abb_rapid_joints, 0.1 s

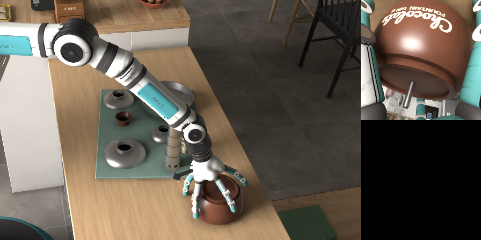R joints 6 78 55 -14 27 -43, 820 -111 824, 34 -15 -93, 64 76 12, 158, tips 0 -97 143, 97 -32 140, 56 79 143, -57 78 143, -92 -30 143. Torso joints 802. Base. Camera 599 -1232 2039, 6 77 -63, 100 -3 6
MoveAbsJ [6.4,77.7,55.2,-14.0,26.7,-43.5], vmax, fine, tool0;
g_MoveTo 158.1;
Set_thumb [0.0,-97.3,142.7];
Set_index [97.3,-31.6,139.8];
Set_middle [56.5,78.5,142.9];
Set_ring [-57.0,78.2,142.7];
Set_little [-91.8,-30.3,142.7];
Set_torso [801.9];
Set_base [0.0,0.0,0.0];

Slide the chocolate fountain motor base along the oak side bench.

MoveAbsJ [6.4,77.5,55.5,-14.3,26.3,-43.1], vmax, fine, tool0;
Set_thumb [0.0,-97.6,142.7];
Set_index [95.3,-30.6,140.7];
Set_middle [56.3,78.2,143.2];
Set_ring [-57.5,78.9,143.2];
Set_little [-92.7,-30.0,143.2];
